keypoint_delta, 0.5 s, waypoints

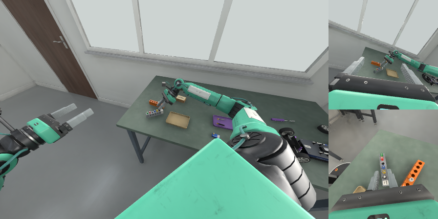R -34 529 570, -67 70 -24, -34 0 94, 24. L -301 275 278, 49 7 87, 86 -22 -46, 110. Camera 1404, 0 70 71, 100 0 0

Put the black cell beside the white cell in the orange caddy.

R500524500 L500500500500500500500500500
